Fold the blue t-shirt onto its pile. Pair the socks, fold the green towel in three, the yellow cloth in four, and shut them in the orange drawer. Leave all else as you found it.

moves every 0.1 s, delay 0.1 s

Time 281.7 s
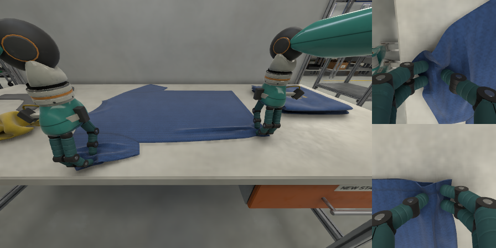C532 R557560344500600500501500400014t500484644i512516646m488516646e593487281 L434560312500600500499500600016t500518645i512484646m488485646e382476267 E500532

Rt500514494i500488496m500488496 L500503500t500482492i500514495m500513495
R500502500t500512494i500489496m500489496 Lt500479489i500517492m500517493
R500502500t500509496i500491497m500492497 Lt500487493i500512495m500512495
R500503499t500508497i500493498m500494498 Lt500491496i500508497m500508497
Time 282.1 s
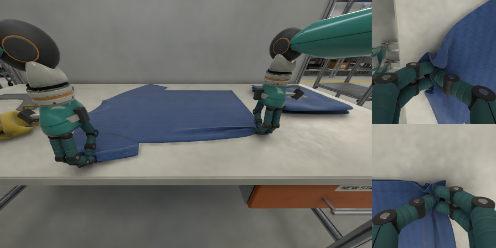C532 R557560344500600500501500400000t500494641i512508644m488508643e593487280 L434560312500600500499500600000t500506641i512493643m488493643e382476267 E500532

R500504499t500505498i500495498m500496499 L500503500t500493498i500506499m500506499
Rt500504499i500496499m500497499 Lt500495499i500504499m500504499
R500505500t500502500i500497500m500498500 L500504500t500497500i500503500m500503500
Rt500501500i500499500m500499500 Lt500499500i500501500m500502500
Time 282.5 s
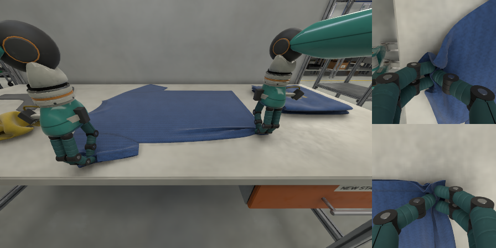C532 R557561344500600500501500400000t500494642i512508644m488508644e593487280 L434560312500600500499500600000t500507642i512493644m488493644e382477267 E500532

Rt500502500i500497500m500498500 Lt500498500i500502500
Rt500508497i500492498m500493498 Lt500496499i500504499m500504499
Rt500513494i500489496m500489496 Lt500492497i500506498m500507498
Rt500522487i500481491m500482491 L499504500t500483491i500514494m500514494
R500504500t500523486i500480490m500481491 L499503500t500477485i500519490m500520490
Lt500476485i500520490
L500503500m500520490
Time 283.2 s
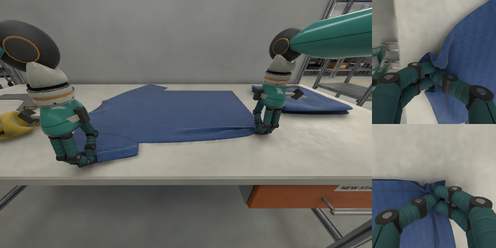C532 R557560344500600500501500400000t500495642i512507645m488507644e593487281 L434560312500600500499500600000t500506642i512495644m488493644e382477267 E500532

Rm500481490
R500503499
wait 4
R501499499 L499498499
R501495497 L499494497500499499500
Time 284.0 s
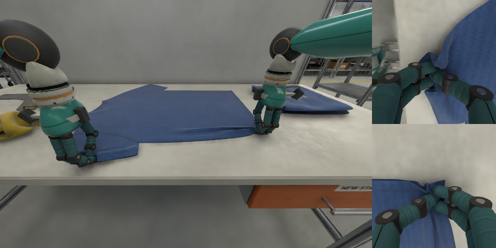C532 R557560344500600500501500400000t500495642i512507645m488507644e593487280 L434560312500600500499500600000t500506642i512495644m488494644e382477267 E500532

R500492496500500501500 L500491496
R500491495t500523485 L500491495
R500494493 L500493494499500500500
R501497493 L500495493
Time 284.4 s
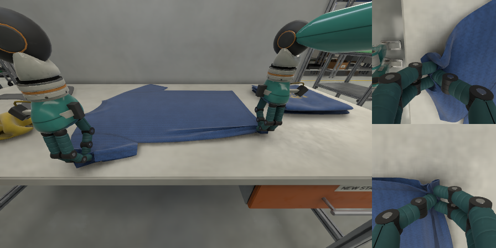C532 R557557342500600500501500400000t500495642i512507645m488506644e595486279 L434556310500600501498499600000t500506643i512495645m488494644e380474265 E500532

R501499493 L500497492
R500500492 L500499491
R500500490 L500500490
R500500489 L500500489
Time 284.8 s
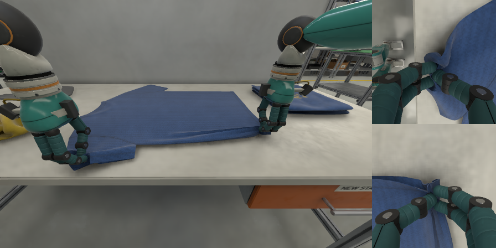C532 R558556339500600500501500400000t500495642i512507645m488506644e598485278 L434555307500600500498500600000t500506643i512495645m488494644e378473264 E500532

R500500488 L500499488
R500500487 L500499487
R500501486 L500500485
R500501485 L500500484
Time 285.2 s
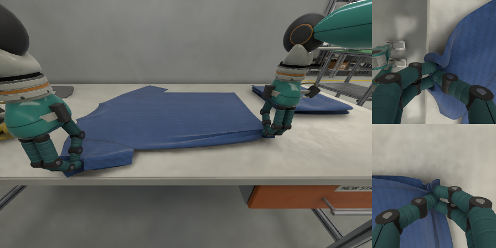C532 R558555334500600500501500400000t500495642i512507645m488506644e602485275 L434554302500600500498500600000t500506643i512495645m488494644e376472262 E500532

R500500483 L500500484
R500500482 L500499483
R501501481 L500499481
R500500481 L500500480
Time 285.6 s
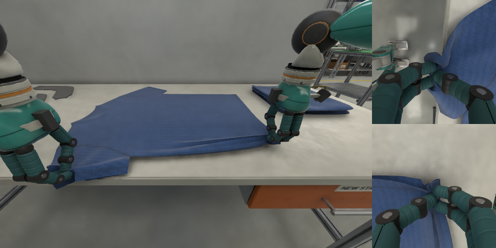C532 R558555326500600500501500400000t500495642i512507645m488506644e607484272 L434554295500600500498500600000t500506643i512495645m488494644e374472259 E500532

R500500480 L500500479
R500501478 L500500478
R500500477 L501500477e495495493
R500500476499500501500 L500500476
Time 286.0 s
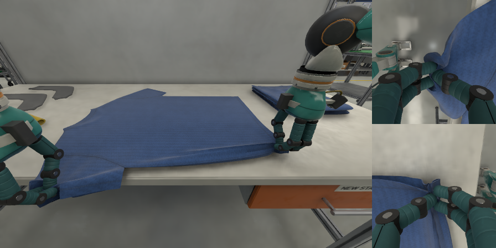C532 R558555317500600500501500400000t500495642i512507645m488506644e612484268 L435554286500600500498500600000t500506643i512495645m488494644e371471255 E500532

R500500475 L500499475
R500501474 L500500473
R500500473 L500500473
R501500474 L501500475
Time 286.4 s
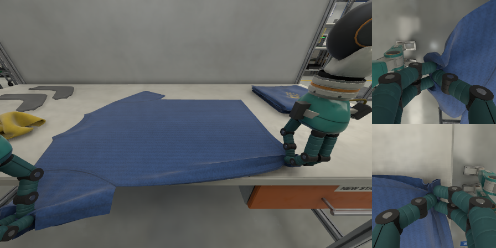C532 R558555306499600500501500400000t500495642i512507645m488506644e617483263 L435554274500600500498500600000t500506643i512495645m488494644e369470251 E500532

R501501484 L500500484
R500501495
L500500500
hold
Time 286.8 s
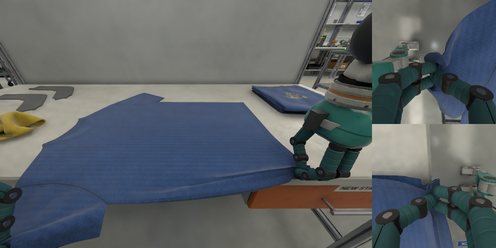C532 R558555299499600500501500400000t500495642i512507645m488506644e620483260 L435554267500600500498500600000t500506643i512495645m488494644e367470249 E500532

hold
hold
hold
hold
R500495501e500494502 L500488503
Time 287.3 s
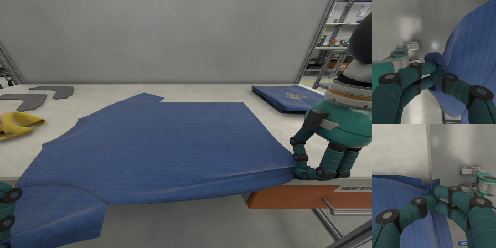C532 R558555299499600499501499400000t500495642i512507645m488506644e619483260 L435554267500600500498500600000t500506643i512495645m488494644e367470249 E500532

R500489502 L499476506
R500487503501500499500 L499472508
R500489503 L500473509
R500490503 L500476510
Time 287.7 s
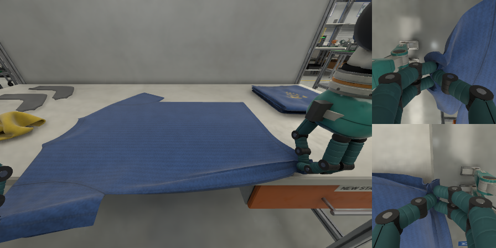C532 R558550300500600500501500400000t500495642i512507645m488506644e619479261 L435542271500600500498500600000t500506643i512495645m488494644e367463248 E500532

R500491503 L500478511
R500493504 L500481513
R500493505 L499482515e502488502
R500493505 L499483516
